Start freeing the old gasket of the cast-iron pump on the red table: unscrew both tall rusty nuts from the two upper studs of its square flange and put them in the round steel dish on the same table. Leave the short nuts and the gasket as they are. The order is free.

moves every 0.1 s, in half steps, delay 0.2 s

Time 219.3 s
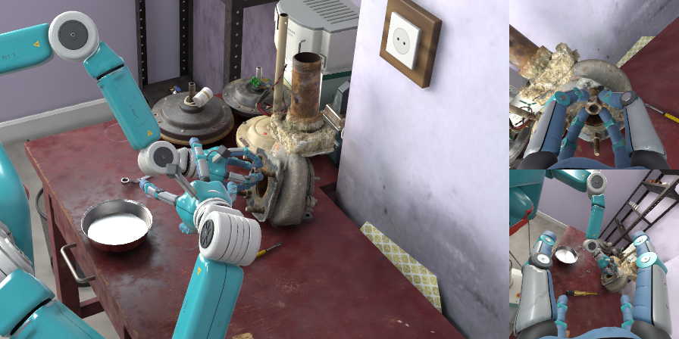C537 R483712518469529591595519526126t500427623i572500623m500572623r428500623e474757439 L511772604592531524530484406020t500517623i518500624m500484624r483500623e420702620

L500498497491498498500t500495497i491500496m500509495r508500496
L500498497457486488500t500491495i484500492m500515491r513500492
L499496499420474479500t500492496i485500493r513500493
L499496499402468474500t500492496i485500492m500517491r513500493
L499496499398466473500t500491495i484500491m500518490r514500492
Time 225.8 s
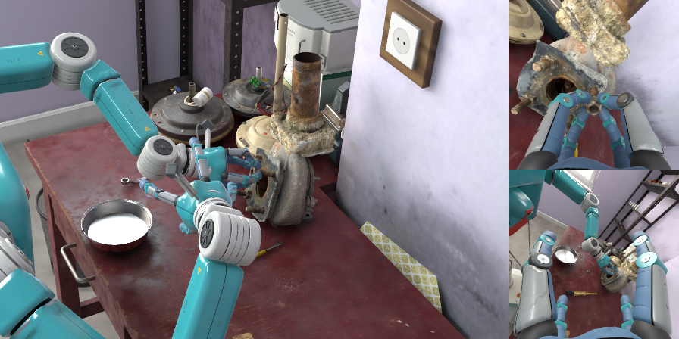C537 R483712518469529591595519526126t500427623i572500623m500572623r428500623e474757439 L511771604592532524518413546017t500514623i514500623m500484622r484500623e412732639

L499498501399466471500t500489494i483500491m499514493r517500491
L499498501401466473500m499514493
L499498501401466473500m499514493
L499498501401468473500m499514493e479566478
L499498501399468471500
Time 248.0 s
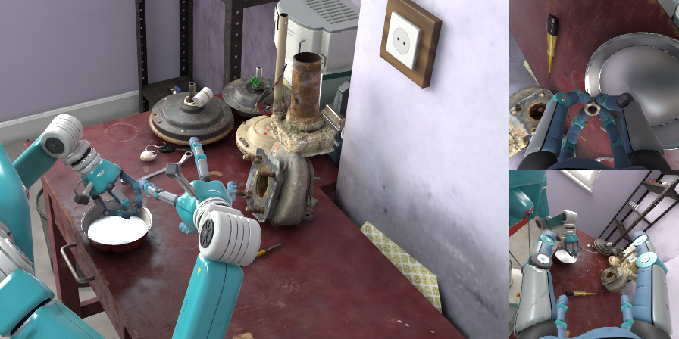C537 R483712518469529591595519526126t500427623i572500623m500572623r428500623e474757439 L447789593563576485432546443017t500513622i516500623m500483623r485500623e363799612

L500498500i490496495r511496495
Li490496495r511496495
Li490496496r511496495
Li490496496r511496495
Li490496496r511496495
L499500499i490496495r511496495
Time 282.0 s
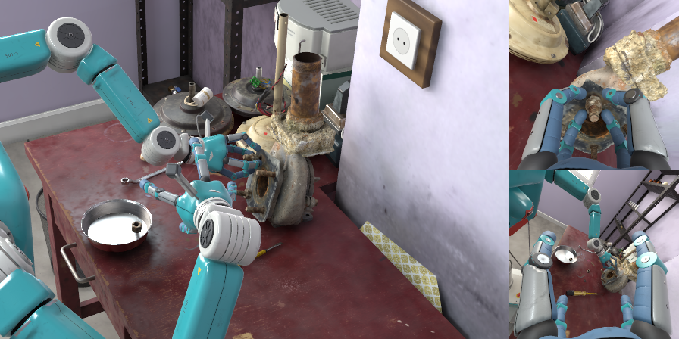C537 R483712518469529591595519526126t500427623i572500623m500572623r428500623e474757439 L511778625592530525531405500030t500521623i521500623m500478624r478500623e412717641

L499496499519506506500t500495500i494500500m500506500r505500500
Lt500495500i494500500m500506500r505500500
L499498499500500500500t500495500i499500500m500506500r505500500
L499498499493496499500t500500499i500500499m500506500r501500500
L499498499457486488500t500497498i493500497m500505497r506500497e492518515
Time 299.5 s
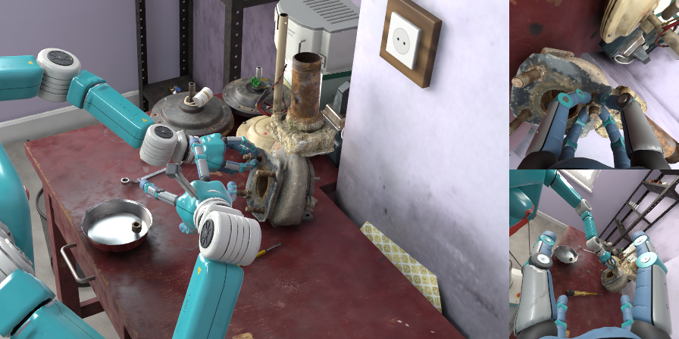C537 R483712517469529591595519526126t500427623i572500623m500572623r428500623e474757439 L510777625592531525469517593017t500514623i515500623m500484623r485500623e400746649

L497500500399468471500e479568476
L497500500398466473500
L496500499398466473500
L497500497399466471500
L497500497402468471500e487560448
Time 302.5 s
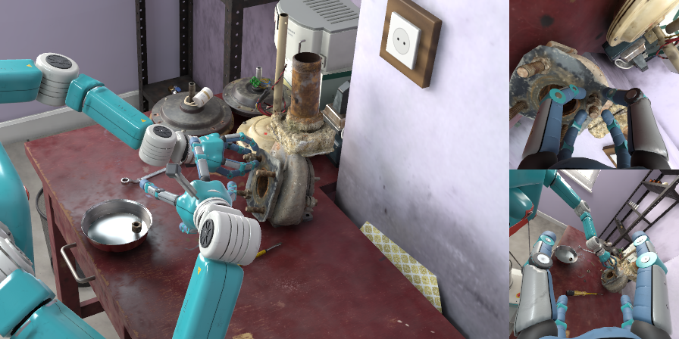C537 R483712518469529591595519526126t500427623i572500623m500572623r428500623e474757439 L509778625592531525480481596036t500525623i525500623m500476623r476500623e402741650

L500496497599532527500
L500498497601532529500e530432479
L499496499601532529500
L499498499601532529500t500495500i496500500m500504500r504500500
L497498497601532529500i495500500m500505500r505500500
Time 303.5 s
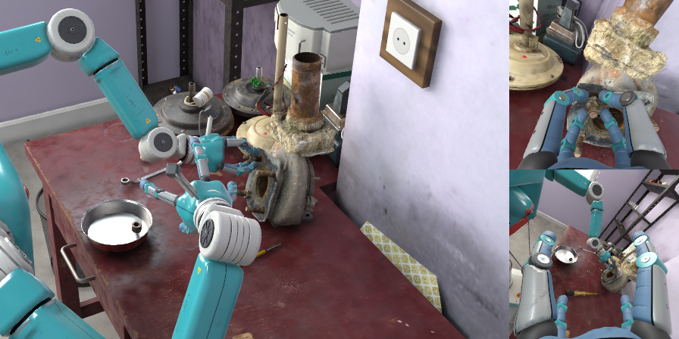C537 R483712517469529591595519526126t500427623i572500623m500572623r428500623e474757439 L509778625592531525536408482022t500517623i518500623m500482623r482500623e414711638

L499496499493498499500t500500499i499500500m500505500r500500499
L499498499457488488500t500496498i495500498m500503498r504500498
L500498500418474477500t500491496i489500494m500509495r511500495
L500496500404468472500t500487494i483500491m500515491r516500492
L497496500401468473500m500515492
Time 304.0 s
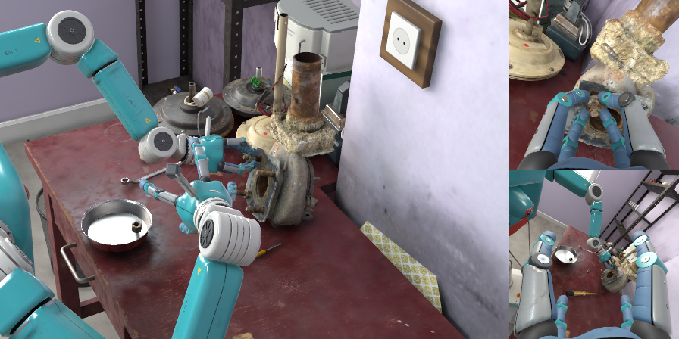C537 R483712518469529591595519526126t500427623i572500623m500572623r428500623e474757439 L509778625592531525528405516017t500516624i516500624m500485623r484500623e411717642

L497496500399468471500t500487494i482500491m500517491r516500492e475562528
L497496500399468471500i483500491
L497496500399468471500
L496496502399468471500
L496496502399468471500e476566503
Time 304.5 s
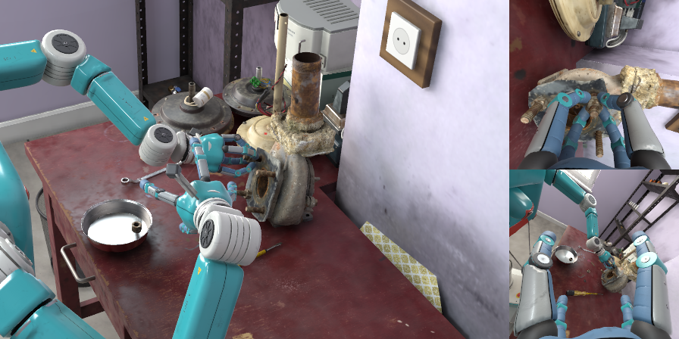C537 R483712518469529591595519526126t500427623i572500623m500572623r428500623e474757439 L509777625592531525486468594016t500515623i516500623m500486623r485500623e404735649

L497496500399466471500
L497498500401466473500
L497498500399468471500
L497498500399468471500e479566478
L497498500399468471500
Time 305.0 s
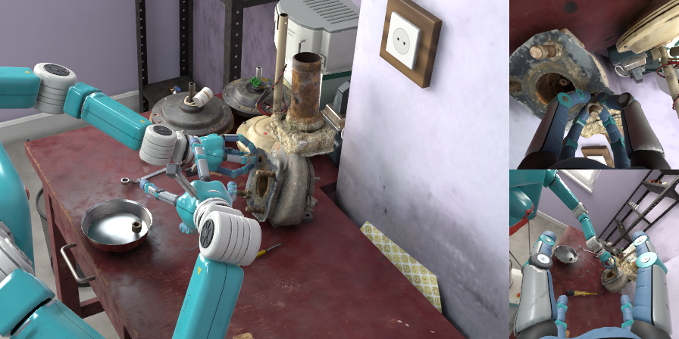C537 R483712517469529591595519526126t500427623i572500623m500572623r428500623e474757439 L509777625592531525461562568016t500515623i516500623m500485623r485500623e398754647

L497498500401466473500
L497498500401468473500
L497498500399468471500e486560450
L497498500401466473500
L499498499401466473500
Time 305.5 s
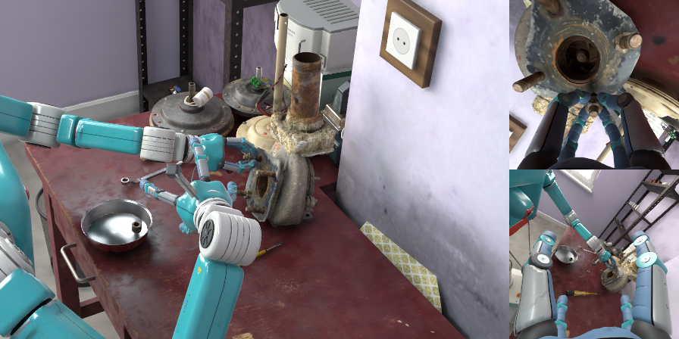C537 R483712517469529591595519526126t500427623i572500623m500572623r428500623e474757439 L509777625592531524472595484016t500515623i516500623m500485623r486500623e393772636

L499498499399466471500
L499498499399466471500e497538425
L499498499401468473500t500490495i487500493m500513493r511500494
L499498499401466473500t500497498i495500498m500505498r504500498
L497498497414470476500t500501500i501500500m500499500r499500500
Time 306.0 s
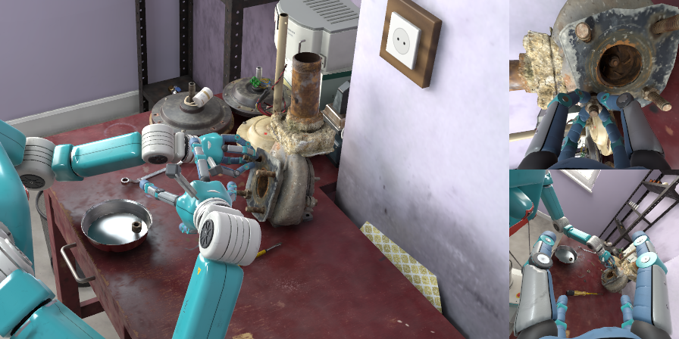C537 R483712517469529591595519526126t500427623i572500623m500572623r428500623e474757439 L509777625592531524514532406016t500515624i516500623m500486623r485500623e392783616

L498496496486494495500t500502500i502500500m500498500r498500500e499502489
L500496497562520515500t500503500i503500500m500497500r497500500
L500496500596532525500t500504500i503500500m500496500r496500500
L500494497601534529500t500508500i507500499m500492500r492500500
L500494497601534529500e503464583
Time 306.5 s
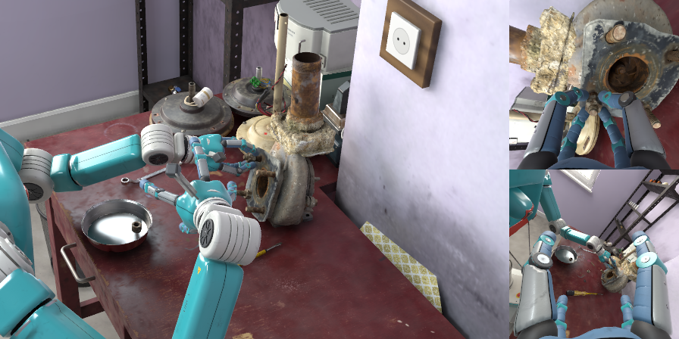C537 R483712518469529591595519526126t500427623i572500623m500572623r428500623e474757439 L509777625592530525509547412024t500519624i520500624m500482623r482500623e392783617

L499496499601534529500t500504499i503500499
L499496501599534527500i501500500
L499496499599534527500e509444565
L499496499601534529500
L499496501599532527500
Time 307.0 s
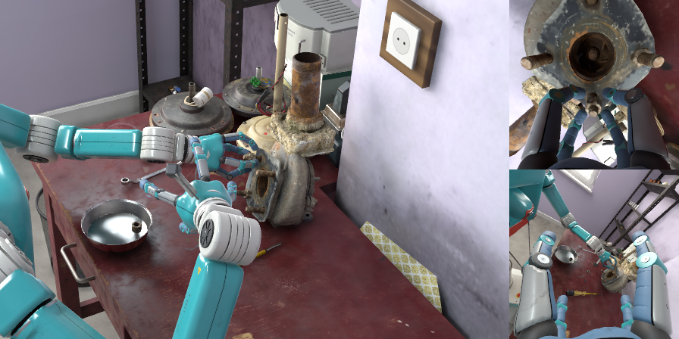C537 R483712518469529591595519526126t500427623i572500623m500572623r428500623e474757439 L509777625592531525468595502036t500525623i525500623m500475623r475500623e393771637

L500496500599532527500e515432543
L499496499601534529500
L499496499599532527500
L499498499599532527500
L499496499601532529500e523424516
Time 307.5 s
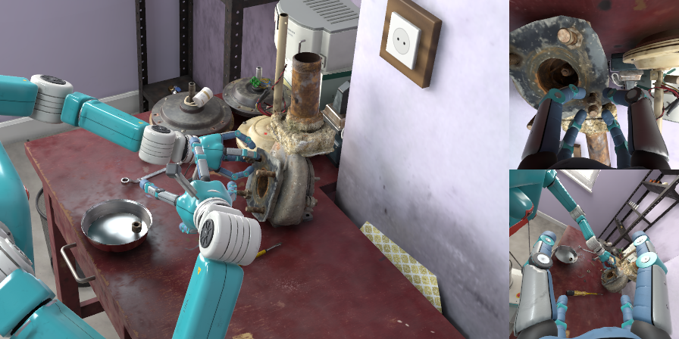C537 R483712518469529591595519526126t500427623i572500623m500572623r428500623e474757439 L509777625592530525464540584037t500525623i525500623m500475623r475500623e398753648

L499496499601532529500
L499496499601532529500
L499498499601532529500
L500498497601534529500e525428487
L500498497599532530500
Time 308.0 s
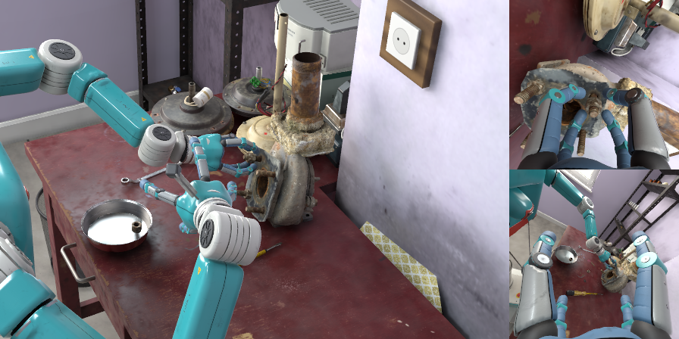C537 R483712518469529591595519526126t500427623i572500623m500572623r428500623e474757439 L509778625592530525496444583037t500525623i525500623m500475623r475500623e404734650

L499496499599532527500
L497498497599532527500t500497500i496500500m500505500r504500500e527436467
L497498497601532529500t500496500i495500500m500506500r505500500
L500496497595530526500t500496500i495500500m500506500r505500500
L499498499558518517500t500496500i495500500m500506499r505500500
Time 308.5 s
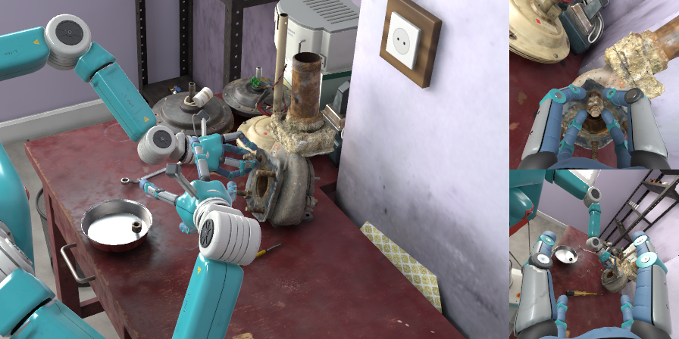C537 R483712518469529591595519526126t500427623i572500623m500572623r428500623e474757439 L509778625592531525529405509031t500523623i523500623m500478624r478500623e411715642

Lt500496500i495500500m500506499r505500500
Lt500496500i495500500m500505500r505500500
Lt500496500i495500500m500501500r505500500
L499496499493498496500t500501500i495500500m500499500r505500500
L500496500458486487500t500499499i498500499m500503499r502500499
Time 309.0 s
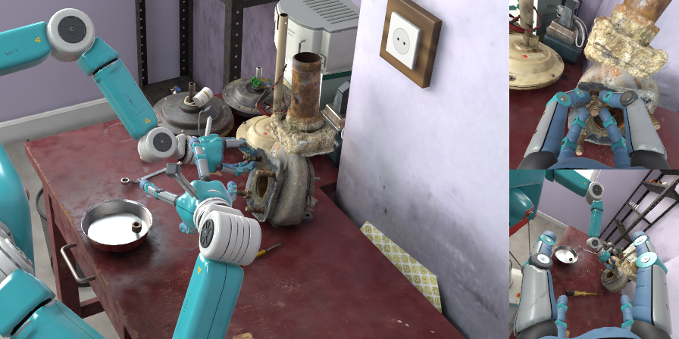C537 R483712518469529591595519526126t500427623i572500623m500572623r428500623e474757439 L508778625592531525536408483022t500518623i516500624m500483624r484500624e413711638

L500496500418474477500t500495498i492500496m500510496r507500496
L499496501402470474500t500490496i486500492m500516493r513500492e477558538
L497496500399468471500t500489494i482500490m500518490r517500490
L497496500399468471500t500490495i483500491m500517491r517500491e477562525
L497496500399468471500
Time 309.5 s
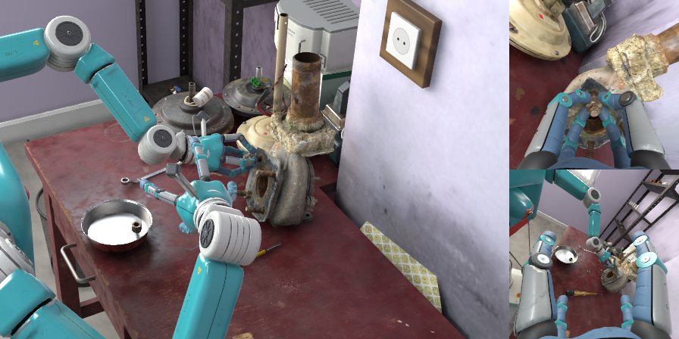C537 R483712518469529591595519526126t500427623i572500623m500572623r428500623e474757439 L509778625592531525514416553018t500516622i515500623m500485623r486500623e408724647

L497496500399468471500
L497496500399468471500
L497496500401468473500
L497496500401468473500e477566496
L497496500399466471500
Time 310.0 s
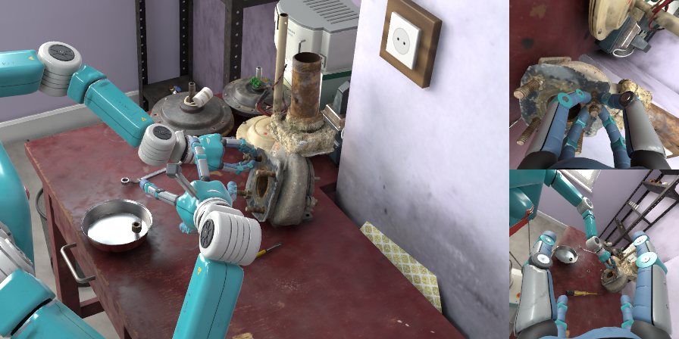C537 R483712518469529591595519526126t500427623i572500623m500572623r428500623e474757439 L509777624592531525472507596017t500516622i515500623m500485623r486500623e401743650

L497496500399466471500
L497496500399468471500e480568477
L497496500399468471500
L497496500401468473500
L497496500401466473500
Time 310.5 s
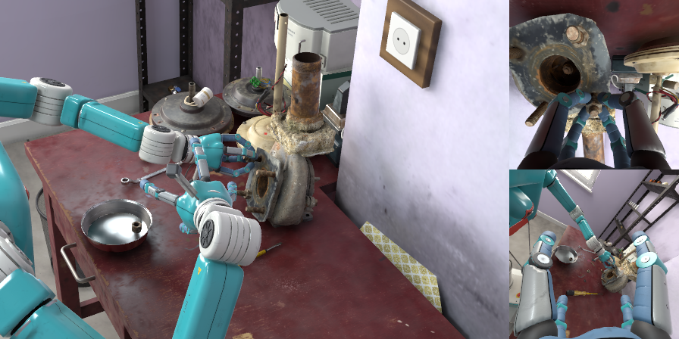C537 R483712518469529591595519526126t500427623i572500623m500572623r428500623e474757439 L509777624592531525462586535017t500516622i515500623m500485623r486500623e395761644

L497496500399466471500e487560448
L497496500399466471500
L499496499402468471500
L499496499402468471500
L499496499399466471500e497538425
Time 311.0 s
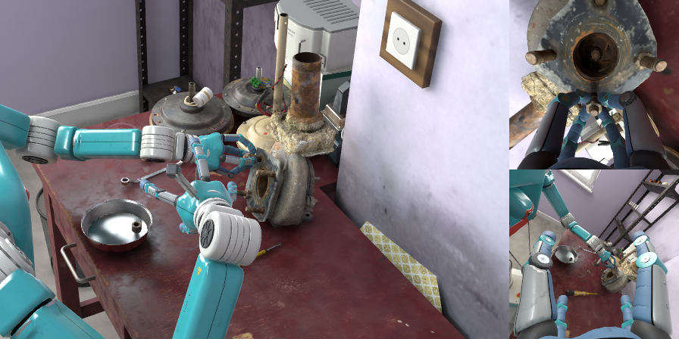C537 R483712517469529591595519526126t500427623i572500623m500572623r428500623e474757439 L509776625592531525486584447017t500516622i515500623m500486623r486500623e392777629

L499496499399466471500t500492497i488500494m500513494r512500494
L497496497399466471500t500497499i496500498m500505498r504500498
L498496496414472476500t500501500i501500500m500499500r499500500
L500496497486496495500t500502500i502500500m500498500r498500500e501500490
L499496499562520515500t500503500i503500500m500497500r497500500
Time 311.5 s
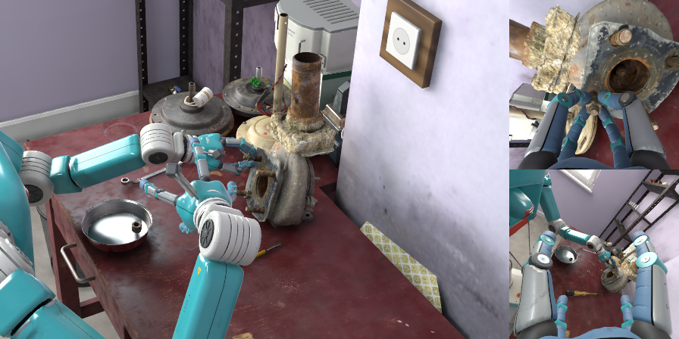C537 R483712517469529591595519526126t500427623i572500623m500572623r428500623e474757439 L509776625592531525524506403021t500517623i517500623m500483624r484500623e392785607

L499496499596530525500t500504500i504500500m500497500r496500500
L499496499602534527500t500507500i507500500m500492499r492500500e499472585
L499496499601534529500t500505500m500494500
L499496501601532529500
L500496500601532529500m500498500e510450573
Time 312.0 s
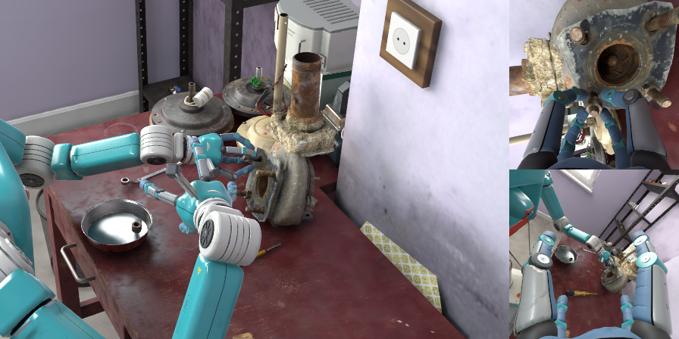C537 R483712518469529591595519526126t500427623i572500623m500572623r428500623e474757439 L509776625592530525488582444035t500524623i523500623m500477623r477500623e392779626

L500496500601534529500
L499498501601534529500
L499496499599532527500e514434550
L499496499599532527500
L499496501598532529500
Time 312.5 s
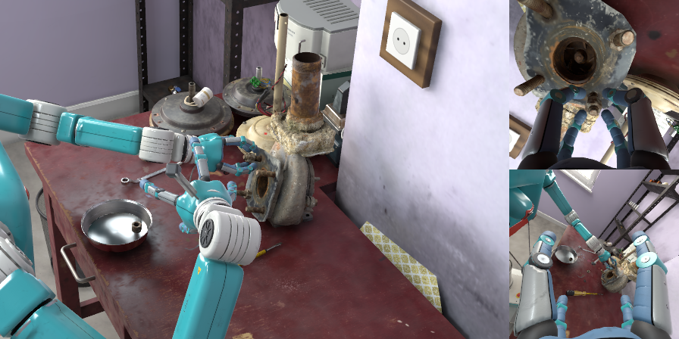C537 R483712518469529591595519526126t500427623i572500623m500572623r428500623e474757439 L509777625592530525462583541036t500525623i525500623m500475623r476500623e395764643

L499496499599532527500
L500496497599532527500e521426522
L499498499601532529500
L499496499601532529500
L499496499601532529500
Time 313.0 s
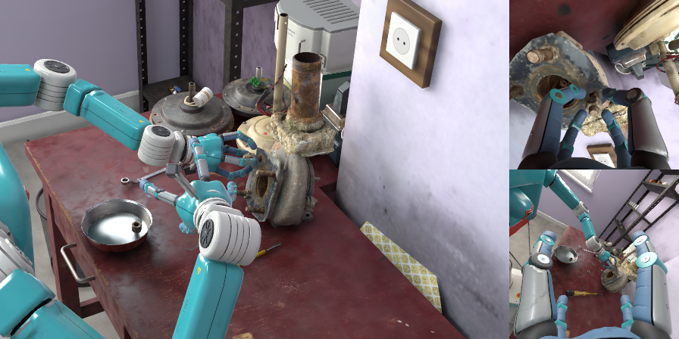C537 R483712518469529591595519526126t500427623i572500623m500572623r428500623e474757439 L508777625592530525473500596036t500525623i525500623m500475623r476500623e400744650

L499496499601532529500e525428493
L500498497598532529500
L500498497599532527500
L497498497601532529500e526432475
L497496497601532529500t500497500i495500500m500504500r504500500
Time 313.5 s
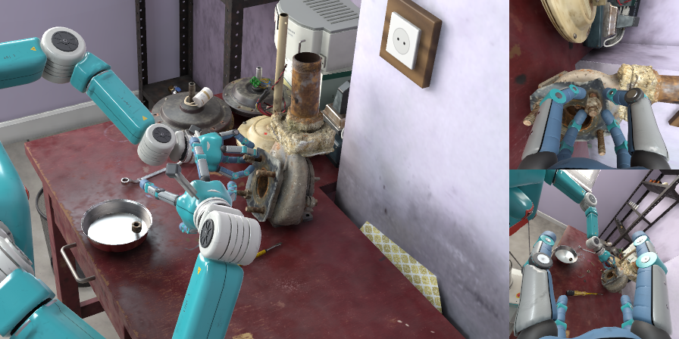C537 R483712518469529591595519526126t500427623i572500623m500572623r428500623e474757439 L508777625592530525508423564036t500525623i525500623m500475623r476500623e407726648

L500496497599532527500t500496500m500505500r505500500
L500500497592530526500t500496500i494500500m500505500r505500500
L499498499558518517500t500496500i494500500m500505500r505500500
L497496500t500496500i494500500m500505500r505500500
L497498500503500500500t500496500i494500499m500505500r505500500
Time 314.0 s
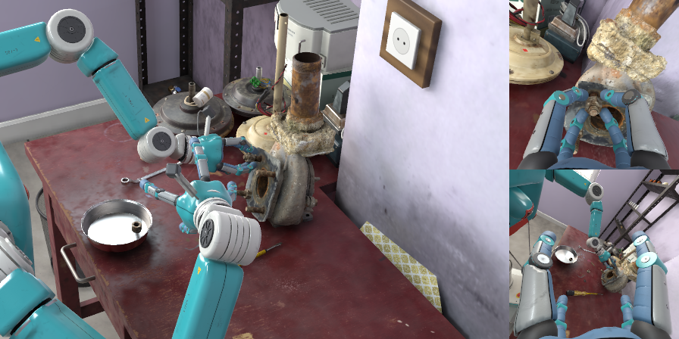C537 R483712517469529591595519526126t500427623i572500623m500572623r428500623e474757439 L508778625592531525536408482025t500519623i518500624m500481623r481500623e413712639

Lt500496500i499500499m500505500r503500500
Lt500496500m500505500r501500499
L499496499491498498500t500496500m500500499r500500499e503498497
L499496499457486488500t500497499i491500497m500507497r508500497
L499496499420474479500t500493496i485500494m500513493r515500494
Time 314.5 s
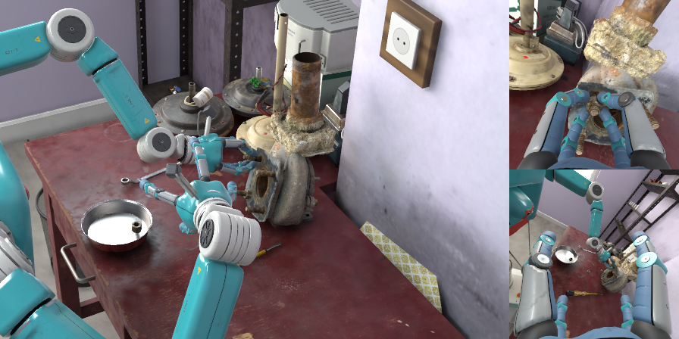C537 R483712518469529591595519526126t500427623i572500623m500572623r428500623e474757439 L508777625592530525534407489018t500515624i518500623m500484624r482500623e413712639

L499496499402470474500t500492495i482500492m500517492r516500493
L499496499399468471500t500494496i486500493m500514493r512500494
L499496499399468471500
L497496500399468471500t500493496e473566521
L497496500401468473500i486500493r512500494
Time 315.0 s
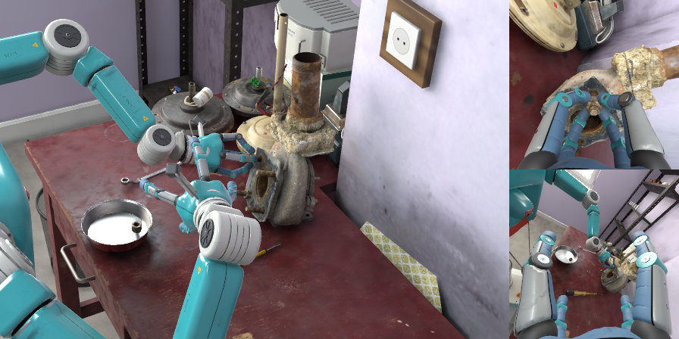C537 R483712518469529591595519526126t500427623i572500623m500572623r428500623e474757439 L508777624592531525502434575017t500515622i516500623m500485623r485500623e406727648

L497496500399468471500r513500494
L497496500399466471500t500492496i485500492m501515492r514500493e476570503
L499496501399466471500i484500492m501516492r515500493
L499494501399468471500t500490495i483500491m501517490r516500491
L497494500399468471500m501517490e479566484
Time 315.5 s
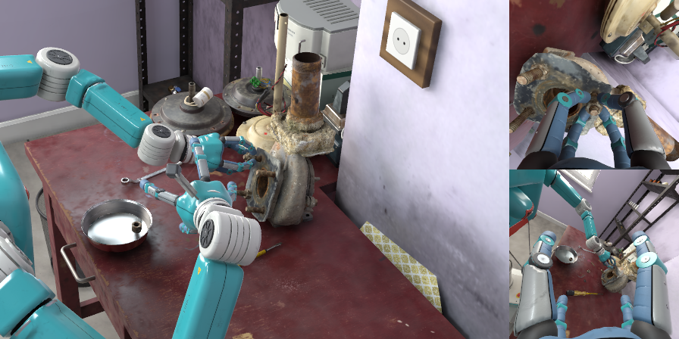C537 R483712517469529591595519526126t500427623i572500623m500572623r428500623e474757439 L508777624592531525466527590016t500515622i516500623m500485623r485500623e400746650

L497496500399466471500m501517490
L497496500402466471500m501517491r516500492
L497496500402468471500
L497496500402468471500e486560458
L499496499399466471500
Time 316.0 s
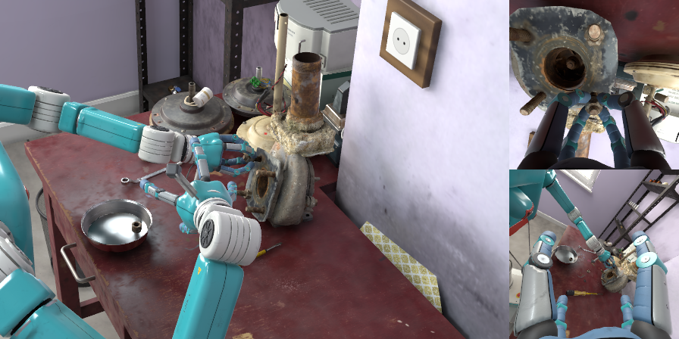C537 R483712517469529591595519526126t500427623i572500623m500572623r428500623e474757439 L508777624592531525463589526016t500515622i516500623m500485623r485500623e394765642

L499496499401466473500m501517491
L499496499399468471500m501517491
L499496499399468471500m501517491e493544430
L499496499402466471500m502517490
L499496499402466471500t500493497i487500494m501513494r512500494
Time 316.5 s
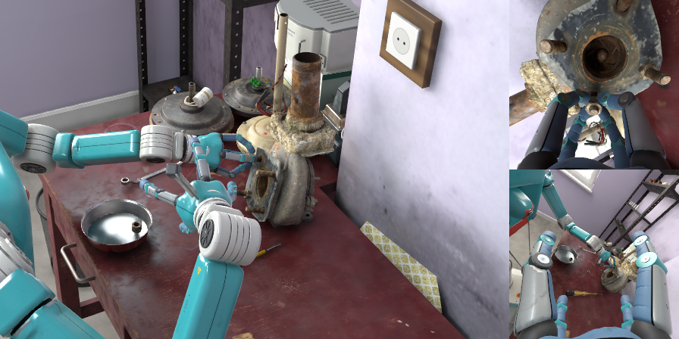C537 R483712518469529591595519526126t500427623i572500623m500572623r428500623e474757439 L509776625592531525498566424016t500515622i516500623m500486623r485500623e392780625

L499496499401468473500t500498499i495500498m500505498r504500498e503522419
L499496499414472476500t500501500i501500500m500499500r499500500
L499496499486494495500t500502500i502500500m500498500r498500500
L499496499562520515500t500503500i503500500m500497500r497500500e497492554
L500496500595532526500t500504500i504500500m500496500r496500500
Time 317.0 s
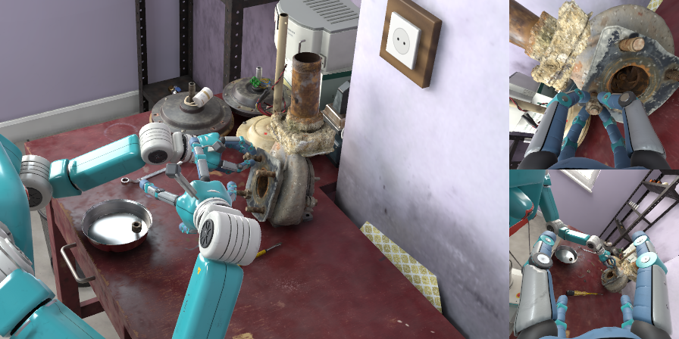C537 R483712517469529591595519526126t500427623i572500623m500572623r428500623e474757439 L508776624592531525522511403020t500516623i517500624m500483624r483500623e392785608

L500496500602534527500t500506500i507500499m500492499r493500499
L499498499603534529500t500505501i506500500m500493500r494500500e500464584
L497498500601532529500t500504500i504500500r496500500
L499496501599532527500t500502500m500498500
L499496499599534527500e509442567
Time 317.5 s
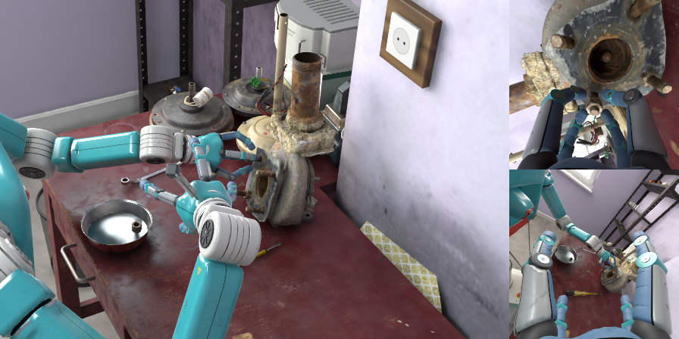C537 R483712518469529591595519526126t500427623i572500623m500572623r428500623e474757439 L508776624592530525480591462035t500524623i524500623m500476623r476500623e392777630

L499496499598534529500
L499496501599532527500
L500496500599532527500
L499496499599532527500e519428536
L499496499599532527500
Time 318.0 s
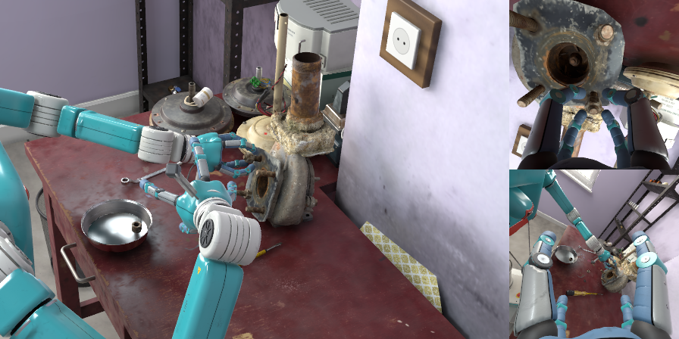C537 R483712518469529591595519526126t500427623i572500623m500572623r428500623e474757439 L508777625592530525461577550036t500524623i525500623m500475623r475500623e395760645

L499496499601532529500
L499498499599532530500
L499496499598532529500e525426509
L499496499601532529500
L499498499601532529500
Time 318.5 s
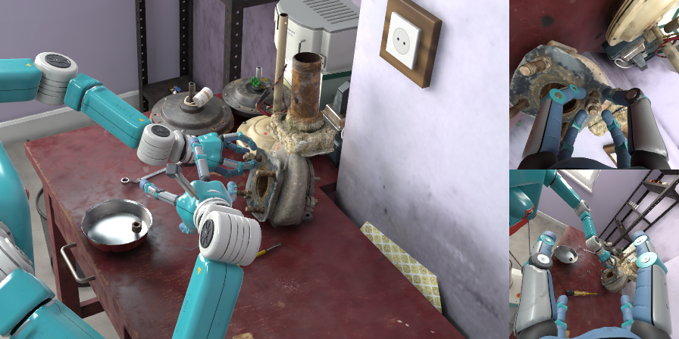C537 R483712518469529591595519526126t500427623i572500623m500572623r428500623e474757439 L508777625592531525477491597036t500524623i525500623m500475623r475500623e401741650

L500498497599532527500e522430488
L499496499599534527500
L500496497601532529500
L498500496601532529500t500496500i496500500m500504500r504500500
L499498499601532529500i495500500m500505500r505500500e529436459
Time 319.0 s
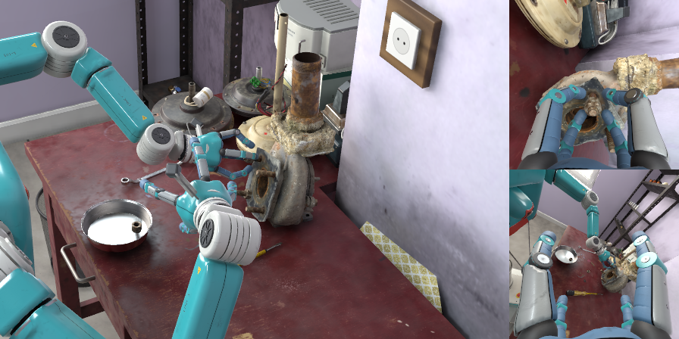C537 R483712518469529591595519526126t500427623i572500623m500572623r428500623e474757439 L508777625592530525516413547036t500524623i525500623m500475623r475500623e408722646

L497498497592530526500t500496500i495500500
L499496499558518517500t500496500i495500500m500505500r505500500
L499496499519506506500t500496500i495500500m500505500r505500500
Lt500496500i495500500m500505500r505500500
Lt500496500i494500500m500501500r505500500
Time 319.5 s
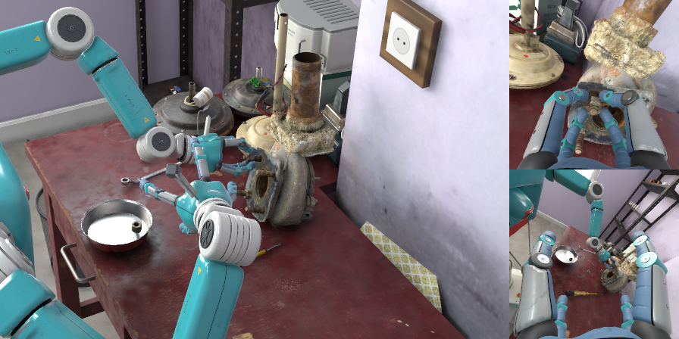C537 R483712518469529591595519526126t500427623i572500623m500572623r428500623e474757439 L508777625592531525536409482023t500517623i517500623m500482623r483500623e413711639

L499496499493496496500t500501500i494500500r505500500
L499498499458486487500t500499500i497500499m500503499r501500500
L500498500418474477500t500495498i492500496m500510496r507500496
L499498501401468473500t500490496i485500492m500515493r513500493
L499498501399468471500t500492496i486500493m500513494r512500494e476562532
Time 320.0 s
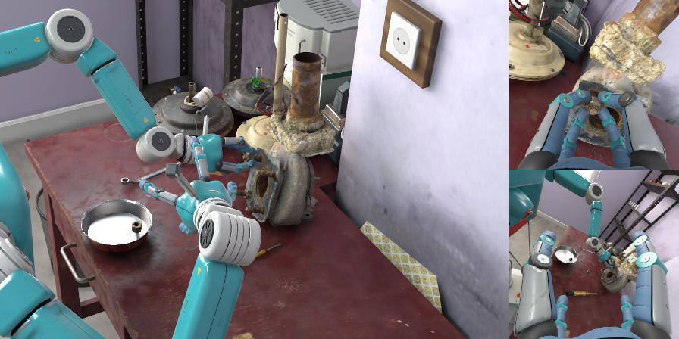C537 R483712518469529591595519526126t500427623i572500623m500572623r428500623e474757439 L508777624592531525524406525019t500516623i516500624m500483623r485500623e411716643

L497496500399468471500t500492496i486500493r512500494
L497496500401468473500t500491495i485500491m500514493r514500492
L497498500399468471500t500490495i483500491m500516492r516500492
L497498500402468471500i483500490r516500491e472566510
L497498500402468471500t500490495
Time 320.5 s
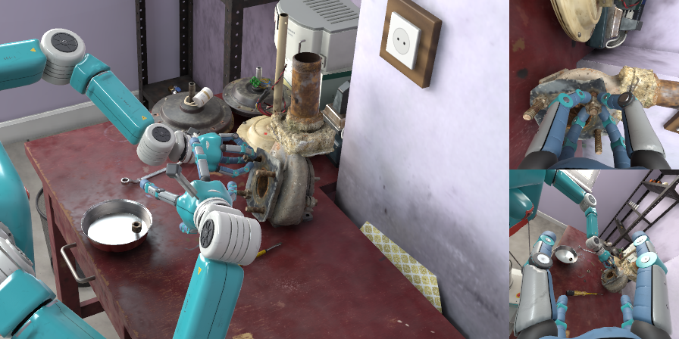C537 R483712518469529591595519526126t500427623i572500623m500572623r428500623e474757439 L508777624592531525485468594018t500515623i515500623m500484623r486500623e403735650

L497498500399468471500
L497498500399468471500i483500491e477570490
L497498500399468471500
L497498500399468471500
L497496500399468471500e481570470
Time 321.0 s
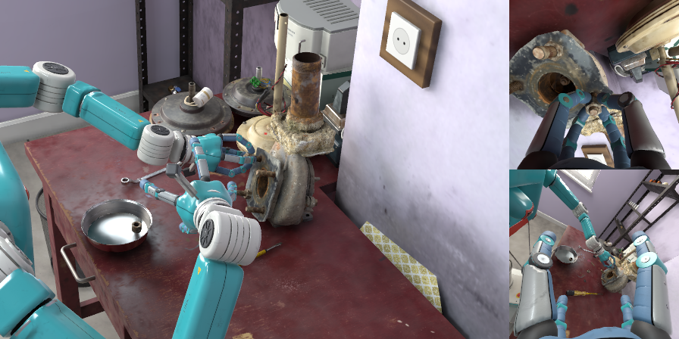C537 R483712517469529591595519526126t500427623i572500623m500572623r428500623e474757439 L508777624592531525462554575018t500515623i515500623m500484623r486500623e397754648

L497496500401466473500
L499496499401466473500
L499496499399468471500e486560447
L497496497401468470500
L499496499402466471500
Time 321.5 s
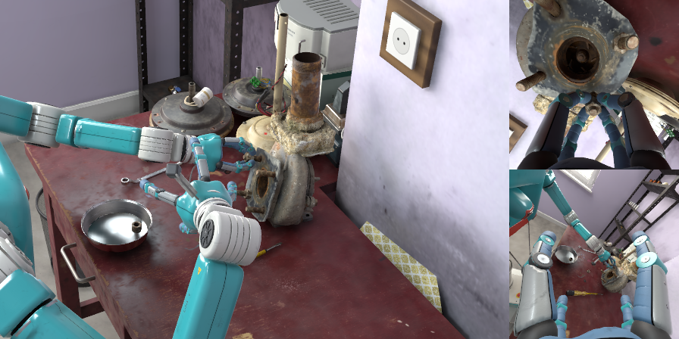C537 R483712517469529591595519526126t500427623i572500623m500572623r428500623e474757439 L508777624592531525472595484018t500515623i515500623m500484623r486500623e393772637

L499496499401466473500e495546428
L497496497399468471500
L497496497401468470500t500492496i487500494m500513494r512500494
L499496499401466473500t500497499i496500498m500504498r504500498e503522416
L497496497415472478500t500501500i501500500m500499500r499500500
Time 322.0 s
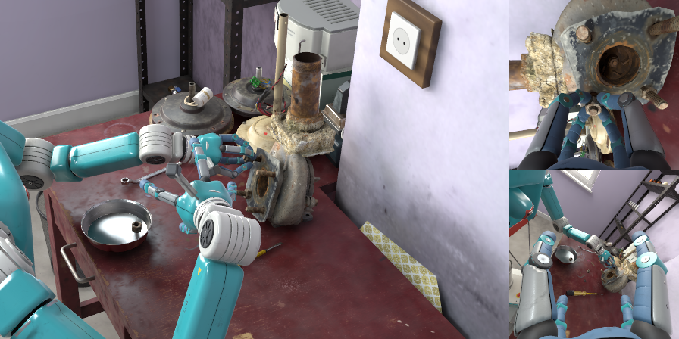C537 R483712518469529591595519526126t500427623i572500623m500572623r428500623e474757439 L508776624592530525511541409018t500515623i515500624m500484623r486500623e391784616

L499496499486496495500t500502500i502500500m500498500r498500500
L499496499562520515500t500503500i503500500m500497500r497500500
L499496501596530525500t500504500i503500500m500496500r496500500e494480584
L500496500603534529500t500507500i507500499m500493500r492500500
L499496499601534529500m500495500
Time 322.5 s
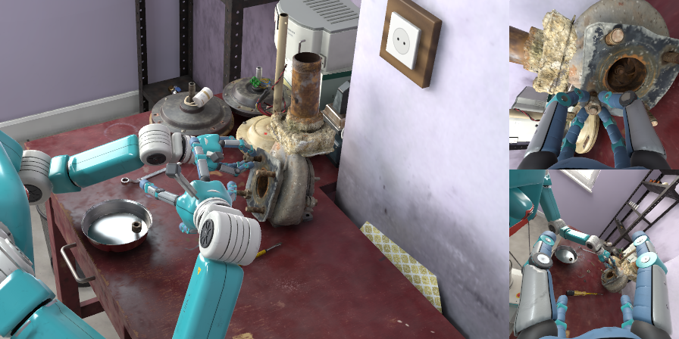C537 R483712518469529591595519526126t500427623i572500623m500572623r428500623e474757439 L508776624592530525509547412025t500519623i519500624m500480623r482500623e391783617

L499496499599532527500
L499496501601532529500e508448575
L499496501601534529500
L499496499599534527500
L499496499599532527500e515434549
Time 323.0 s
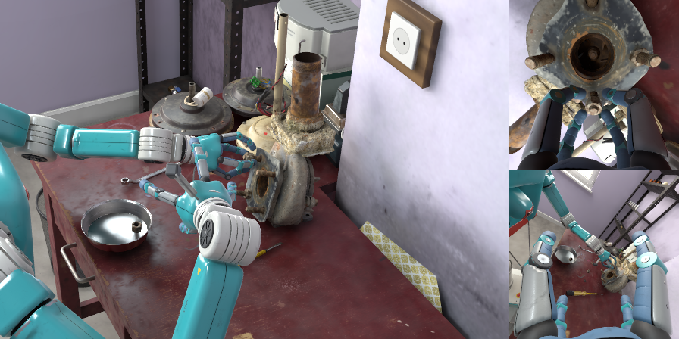C537 R483712518469529591595519526126t500427623i572500623m500572623r428500623e474757439 L508776624592530525469595502036t500525623i525500623m500475623r476500623e393771638

L499496499601532529500
L500496500601532529500
L499498499598532529500
L499496499598532529500e522426523
L499496499601532529500
